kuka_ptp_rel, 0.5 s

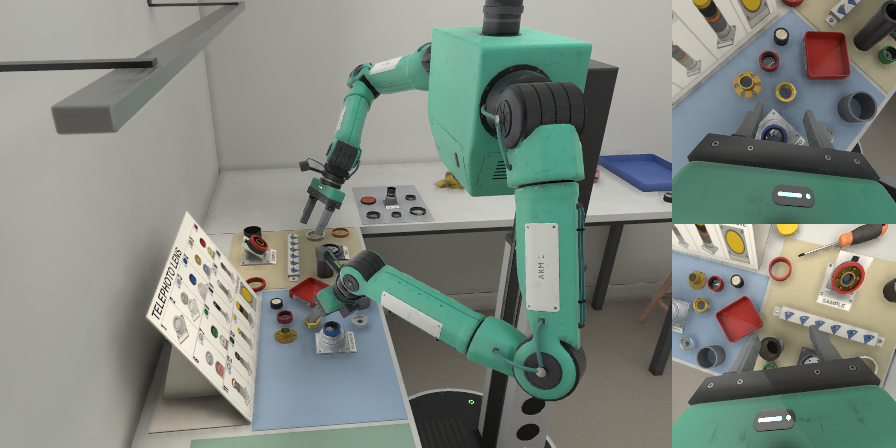R joints 56 65 -98 132 -155 55 61, 431 -231 143, 44 21 -87, 43 -90 0, 73. L joints -1 29 -37 118 -150 61 -13, 420 71 69, 34 -51 -79, -83 -56 0, 60. Torso joints 817. Base. Camera 482 1045 776, -8 -89 -44, -100 10 -1

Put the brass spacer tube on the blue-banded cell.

R: PTP_REL {A1 -0.04, A2 0.03, A3 0.00, A4 0.12, A5 -0.12, A6 0.07, A7 0.08}
L: PTP_REL {A1 6.85, A2 -5.01, A3 -4.03, A4 -5.30, A5 -0.75, A6 8.61, A7 -0.25}
